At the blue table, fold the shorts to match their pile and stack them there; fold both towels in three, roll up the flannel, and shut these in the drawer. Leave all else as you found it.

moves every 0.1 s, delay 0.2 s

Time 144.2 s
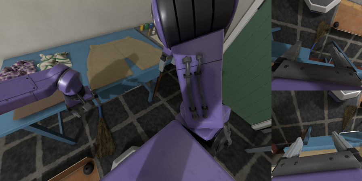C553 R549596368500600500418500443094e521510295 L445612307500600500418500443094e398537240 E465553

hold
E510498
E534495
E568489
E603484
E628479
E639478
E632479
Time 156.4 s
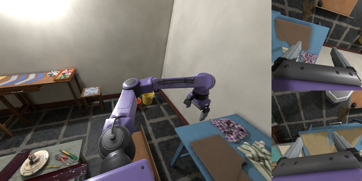C535 R621603149500600500466500594094e558516194 L582609354516598506466500594094e492573360 E570535

E334500
E320500
E311500
E305500
E304500
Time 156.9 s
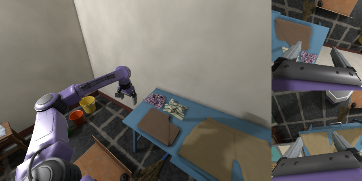C535 R644603250500600500411500546094e566516241 L477609376508598515411500546094e405573319 E527535

E306500
E313500
E324500
E339500
E356500
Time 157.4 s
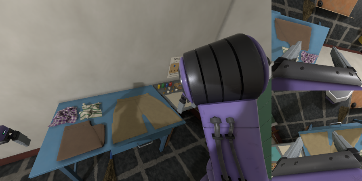C535 R563603358500600500413500452094e527516289 L366609289492598515412500452094e373573198 E471535

E377500
E400500
E426500
E453500
hold
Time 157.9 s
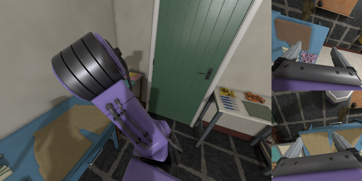C535 R461603366500600500467500406094e480516291 L360609183484598506466500406094e426573120 E429535

hold
hold
hold
hold
hold
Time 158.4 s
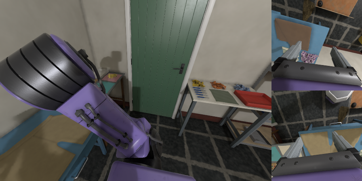C535 R439603357500600500483500402094e471516286 L369609160483598503482500402094e445573110 E420535

hold
E510504
E532512
E564523
E599535
E629546
E651554
E662559
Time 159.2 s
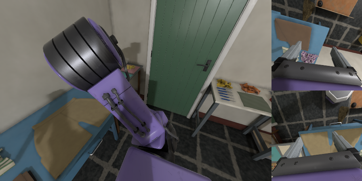C540 R474601370500600500459500409094e486514293 L356607197484598508458500409094e416571129 E434540

E662559
E650554
E628546
E596534
E559521
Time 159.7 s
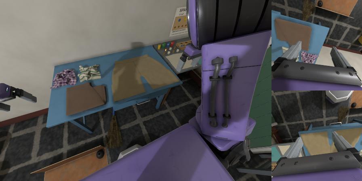C557 R582596352500600500406500466094e536509289 L376602314494598516406500466094e370566223 E480556

hold
hold
hold
hold
hold
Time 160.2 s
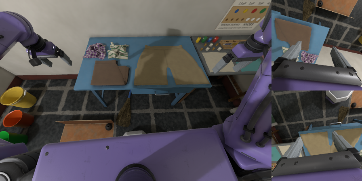C562 R611594328500600500400500492094e550508280 L402601346499598517400500492094e372564260 E495562

hold
R500501501500493500500
R500502502500485500500
R500503503500479500500
R500503503500477500500
R499503503500477500500e506499498
R499503503500477500500
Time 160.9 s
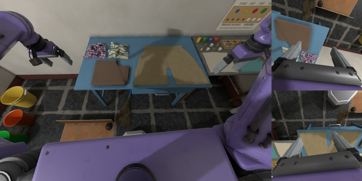C562 R611595328500600500402500479094e551507279 L403601346499598517400500493094e372564260 E495562

R499503503500478500500
R499504504500478500500
R499504504500478500500
R500504503500478500500
R499503503500478500500e507499498
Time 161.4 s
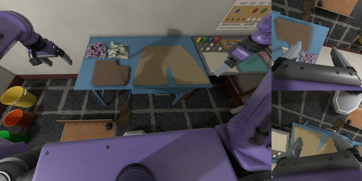C562 R610596330500600500415500448094e555506278 L403600346499598517400500492094e372564260 E495562

R500503503500478500500
R499503503500477500500
R499503503500477500500
R499503503500477500500
R500503503500478500500e508498498
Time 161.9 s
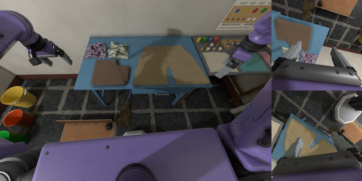C562 R610597331500600500436500423094e558505277 L403600346499598517400500493094e372564260 E495562

R500504503500478500500
R500503503500478500500
R499503503500478500500 L500500500
R499503503501478500500
R499503503501478500500e508499498
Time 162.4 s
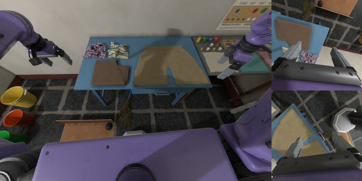C562 R610599333500600500466500406094e562504276 L403600346499598517400500493094e372564260 E495562

R499504503500478500500
R499504503500477500500
R499504503500477500500
R500503503500478500500
R500503503500478500500
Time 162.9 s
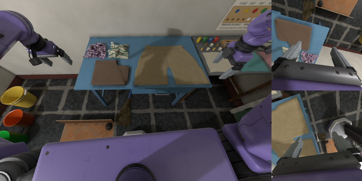C562 R609600334500600500498500400094e566504275 L403600346499598517400500493094e372564261 E495562

R500503503500478500500
R499503503500478500500
R499503503500478500500e509501499
R499503503500479500500
R500502502500485500500
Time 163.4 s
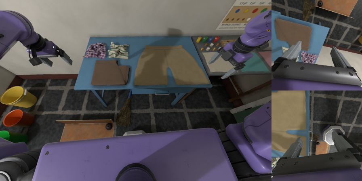C562 R609602335500600500531500405094e572504274 L403600346499598517400500493094e372564260 E495562

hold
hold
R500500500
R500500500500500500500
hold
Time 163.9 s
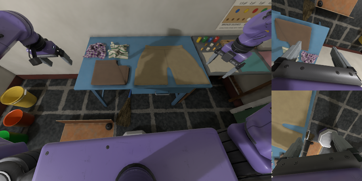C562 R609603336500600500549500413094e574504274 L403600346499598517400500493094e372564260 E495562

B500500496
B500500488
B500500477
B500500467
R502501499 L502499501 B500500458
B500500449
B500500442
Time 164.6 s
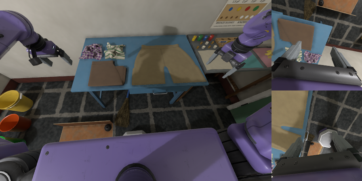C562 R609603336500600500549500413094e574504274 L403600346499598517400500493094e372564260 E495562

L501500500 B500500435
R501500499 L501500500 B500500429
B500500422
B500500418
B500500414
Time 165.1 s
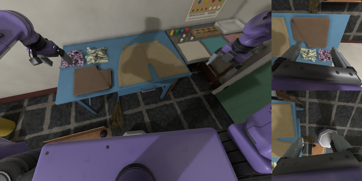C562 R609603336500600500549500413094e574504273 L403600346499598517400500493094e372564261 E495562

L501500500 B500500412
B500500410
B500500410
B500500410
B500500412
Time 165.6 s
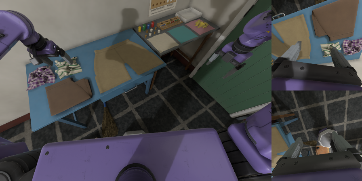C562 R610603336500600500549500413094e574504273 L403600346499598517400500493094e372564261 E495562

B500500414
B500500418
B500500423
B500500430
B500500437
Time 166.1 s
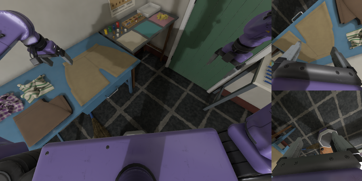C562 R609603336500600500549500413094e576504271 L403600346499599517400500493094e373564265 E495562

L499499499 B500500444
R499499500 B500500451
B500500460
L499500499 B500500469
R499500501 B500500479
